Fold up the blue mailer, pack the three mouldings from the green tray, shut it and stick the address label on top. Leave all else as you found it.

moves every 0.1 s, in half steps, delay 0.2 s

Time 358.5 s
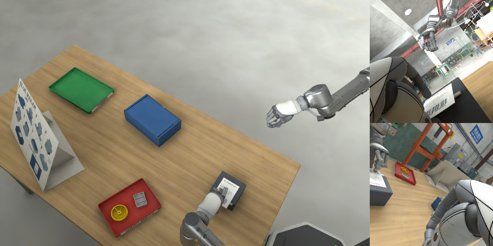C554 R602763434466594494408466481000t518543622i520556623m507547574r489545565e722707475 L548794365536574556459567438020t516474622i517424623m507453580r489457572e574739270

Lt500500501i500501500
Lt500496499i500505498m500500499r500500499
Lt500499500i499501500m499500500r500500499
Lt501496500i500504501m499500500r500500499
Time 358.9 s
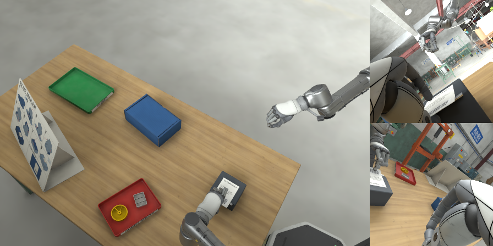C554 R602763434466594494408466481000t518543622i520556623m507547574r489545565e722707475 L547793365536574556459567438014t516471622i518428623m507453580r489457572e574739269

Lt500496500i500503501m500500501r500500501
Li501504500r500500501
Lt501496500i501506499
Lt501496500i501505500
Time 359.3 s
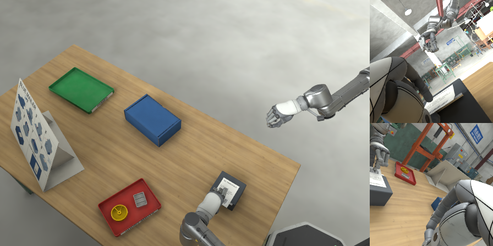C554 R602763434466594494408466481000t518543622i520556623m507547574r489545565e722707475 L547793365536574556459567438007t517466622i518432624m506453580r489457571e574739270

Li500505500
Lt501496500i500504500
Lt500496500i500505500
Lt501496500i501505500
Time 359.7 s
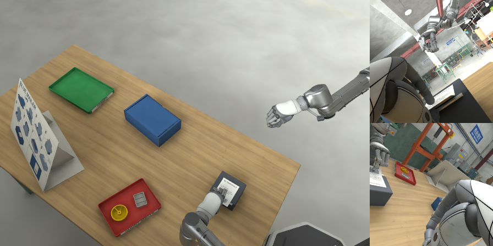C554 R602763434466594494408466481000t518543622i520556623m507547574r489545565e722707475 L547793365536574556459567438000t518462622i519437624m507453580r489457572e574739270

Lt500501500i501505500
Lt500497499i500503498m500500499
Lt500496498i500504497m500500498r500500498
Lt501493498i501504497m500500497r500500497
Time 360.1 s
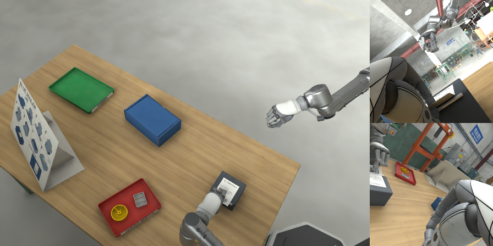C554 R602763434466594494408466481000t518543622i520556623m507547574r489545565e722707475 L547793365536574556459567438000t518460622i520442624m507453580r489457572e574739270

Lt501493498m500500497r500500497
Lt501494499i501503499m500500497r500500497
L502496499t500495499r500499498
L504490502
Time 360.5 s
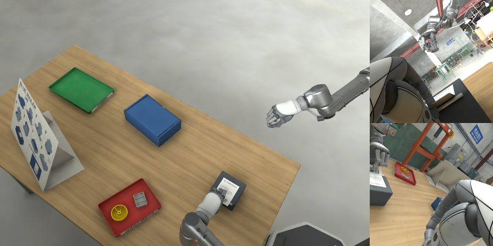C554 R602763434466594494408466481000t518543622i520556623m507547574r489545565e722707475 L547793365536574556459567438000t518459622i520443623m507453577r489457569e574739270

L508482504t500496498i500505498
L509478506t500496499i500505498
L508476507t500495498i500506497m500500499
L509474508t500493498i501506497r500500499
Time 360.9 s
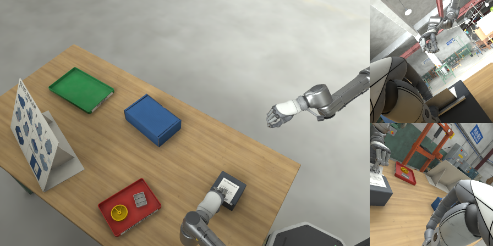C554 R602763435466594494408466481000t518543622i520556623m507547574r489545565e722707475 L548791366536574556459567438000t518457622i520443623m507453576r489456567e574738268

L510474510t500493498i501506497m500500498
L511474512t500492497i501507496r500500498
L510474513t501492497i502508496e493490500
L508474511502500499500t501491496i502509495m500499499e490490500
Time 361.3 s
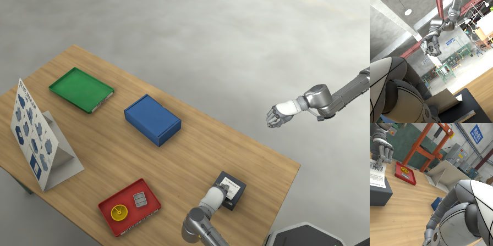C554 R602763434466594494408466481000t518543622i520556623m507547574r489545565e722707475 L549786368536575556459567438000t519456622i520444623m507453574r489456566e574737266

L510474510t500490496i502510495m500499499e493492500
L510474510t500490496m500499498r500499499e496494501
L510470510t501489495i502511494
L511470512t501488495i502512493r500499498
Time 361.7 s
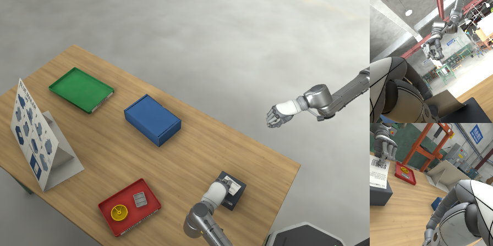C554 R602763434466594494408466481000t518543622i520556623m507547574r489545565e722706475 L551780371537574556459567438000t519456622i520444623m507452573r489456565e572735265

L510466513t501487495m500500499
L510462513t501486494i498512493m500500499
L510460510t501485494i501513492m500500498r500500499
L506450505t502484493i503514492
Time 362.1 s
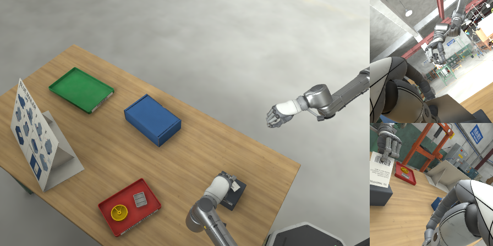C554 R602763434466594494408466481000t518543622i520556623m507547574r489545565e722707475 L553774374537574556459567438000t519456622i520445623m507452571r489454563e571733264

L503444500t501484492i503515491r500500499
L500462497t502483492i503516490m500500499
Rt500503500 Lt502482492r500499499
Lt502482491m500500499r500499499
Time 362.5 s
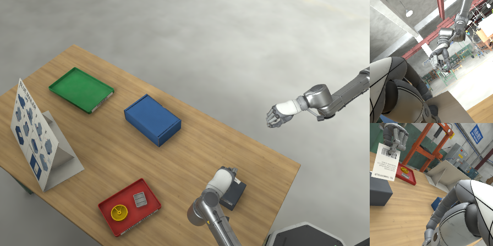C554 R602763434466594494408466481000t518543622i520556623m507547574r489545565e722707475 L554763375536574556459567438000t519456622i520445623m507452570r489454562e569730261

Lt502482491r500499499
R502494496 L504498499498498501500t502482491m500499499
R498472487 L504492502491488504500t502482491r500500499e489478483
R494448479500498500500 L504488505482478509500t502482491
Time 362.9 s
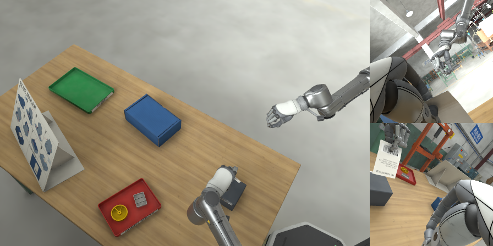C554 R602763434466594494408466481000t518543622i520556623m507547574r489545565e722706475 L554763375537574556459567438000t519456622i520445623m507452569r489453561e570730261

R492438473t500502499 L505484506477474510500t502482491
R494436472500496500500 L505484506476474511500t502482491
R492436476500496500500 L504484509477472510500t502482491
R491438482500494500500 L504486509479472509500t502482491
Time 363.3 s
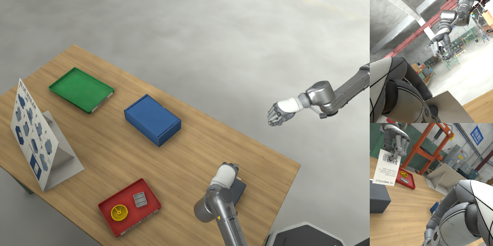C554 R600752430466594493408466480000t518543622i520556623m507547574r489545565e718699478 L554761377524584549467555423000t519456622i520445623m507451568r489453560e565719254

R491436484500494500500 L504486509478472507500t502482491
R490434487502492499500 L504486509478472504500t502482491
R487434490502488499500 L506486511480470503500t501482491
R485438497500486500500 L504486512481468502500t501482491
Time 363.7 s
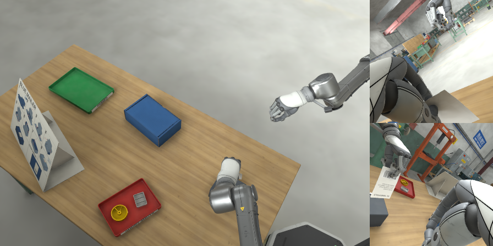C554 R598738427467594492409466476000t518543622i520556623m507547574r489545565e713689480 L554759378510592537482538409000t519456621i520445623m507451568r489453560e559706253

R482452506500482500500 L503490510483468501500t501482492
R479468516500478497500 L501490512484466499500t501482492
R477488520500478497500 L501492512486466498500t501482492
R477506520502478499500 L501492512492464499500t501482491
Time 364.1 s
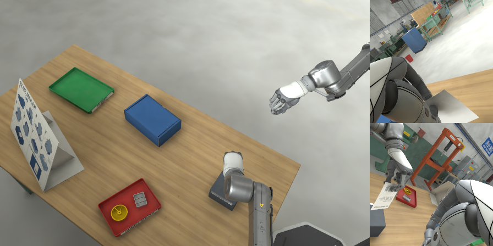C554 R594727427469594489412467465000t518543622i520556623m507547574r489545565e709674481 L554757381502597525503525403000t519456622i520445623m507451568r489453560e561713257

R476520518502478499500 L502496509496464498500t501482492
R474530512502478499500t500501499 L502496509499464498500t501482492i504517489
R473540508502478499500 L502498509502464499500t501482492
R472548503503478498500 L502498509508464501500t501482491
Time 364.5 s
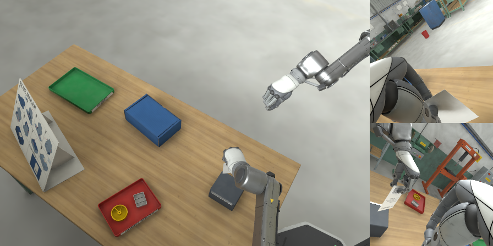C554 R589730431472595484419468450000t518543622i520556623m507547574r489545565e700664481 L554756383499598519530518406000t519455622i520445623m507451568r489453560e564722262

R471550495503476498500 L503502508511464504500t501482491
R472554489500478497500 L505504506512466506500t501482491
R472554486500480497500e444562495 L505506506513468508500t501482492
R471554482502480499500 L505506506514468509500t501482492
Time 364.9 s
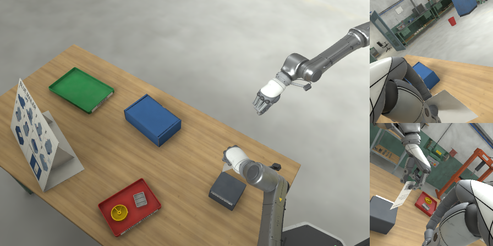C554 R582741432476595481429470436000t518542622i520556623m507547574r489545565e688671481 L554756385492597524554524419000t519455622i520445623m507451568r489453560e571734267

R470552477502480499500 L504508505514468512500t501482492
R472552476502482499500t500502499 L504508505515470516500t501482491
R471550475502484499500 L506508505516472518500t501482491
R471550472502486499500 L506510505516472518500t501482491e552544526
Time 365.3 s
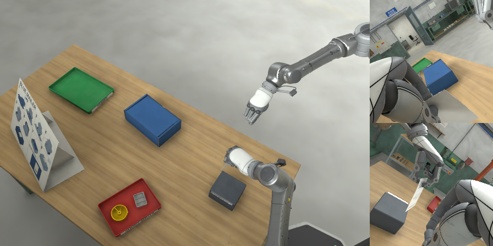C554 R575753428481596477439471426000t518542622i520556623m507547574r489545565e677684478 L554757387479593531569537438000t519455622i520445624m507451568r489453560e582748272

R471548469503486500500 L506510505515472519500t501482492e549540528
R472548466503484500500 L508512507515472519500t501482492e550538532
R471546465502486499500 L506512508513472520500t501482492e547532535
R471544465500488500500 L505510506511472522500t501482492e541526537
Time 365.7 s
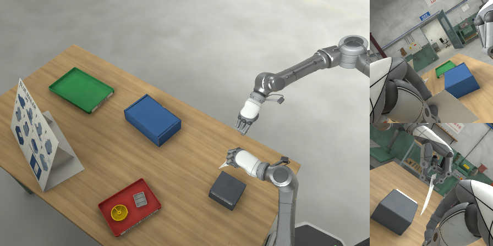C554 R569765422485596476448472419000t518542621i520555623m507547574r489545565e666695473 L554758389460585535575552459000t519455622i520445624m507451568r489453560e594757278

R472544463500486500500 L505512506511474522500t501482492e538522537
R475540464502488499500 L505510506511476522500t501482491e531516537
R485524477503494500500 L504504505508484514500t501483491
R496506491t500502500 Lt501483491
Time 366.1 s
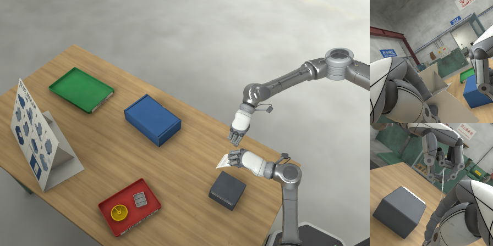C554 R562775415488596474457472414000t518542621i520555623m507547574r489545565e655704465 L554761391440574532572567480000t519455622i520445624m507451568r489453560e602762285

Lt501482492
Lt501482492
Lt501482492
Lt501483491
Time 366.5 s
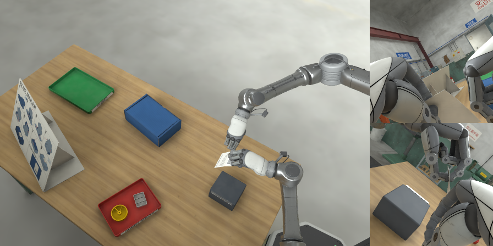C554 R561777413488596475458472413000t518542622i520556623m507547574r489545565e654704464 L554761391436570531570570485000t519455622i520445624m507451568r489453560e603762286

R499498498 L500500497t500483491
R499498498 Lt500482492
Lt500482492
Lt500482492
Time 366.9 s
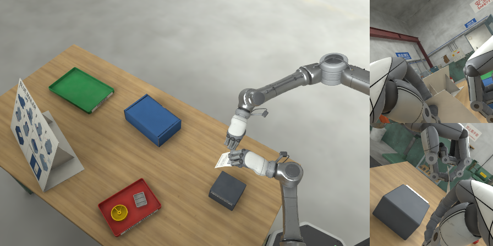C554 R560777413488596475458472413000t518542622i520556623m507547574r489545565e654704464 L554761391436570531570570485000t519455622i520445623m507451568r489453560e603762286

Lt500483491
R500498497 L500498497t500483491
Lt500482491 B500499501
Lt500482492 B498495505
Rt500503499 Lt500482492 B496488512
Lt500482492 B494482519
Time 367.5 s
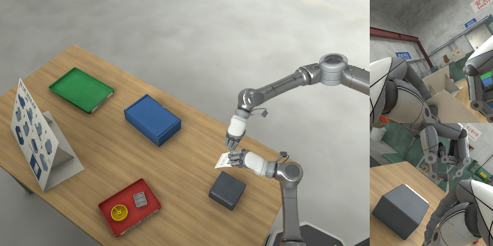C554 R560777413488596475459473413000t518542622i520556623m507547574r489545565e654704464 L554761391436571530570570485000t519455622i520445624m507451568r489453560e604762286

Lt500483491 B493476524
Lt500483491 B491471530
Lt500482491 B489465536
Lt500482492 B488460541
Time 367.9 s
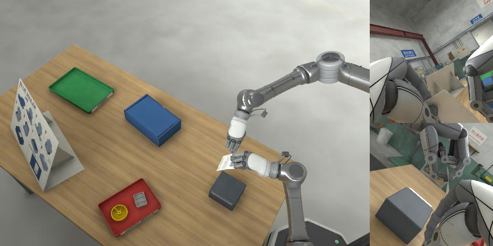C554 R562777410490596474465473410000t518543622i520556623m507547574r489545565e651704468 L557761388434570526571570490000t519455622i520445623m507451568r489453560e614762287

Lt500482492 B487455546
Rt500502499 Lt500482492 B485451551
Lt500483491 B484447555
Lt500483491 B484443558
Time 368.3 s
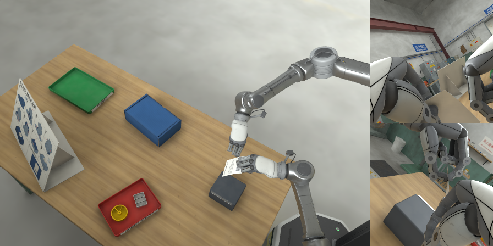C554 R565777405494596473478473406000t518543622i520556623m507547574r489545565e645704476 L563761383431571516571570500000t519455622i520445624m507451568r489453560e634762291

Lt500482491 B483439562
Lt500482492 B482436565
Lt500482492 B482434567
Lt500483491 B482432569
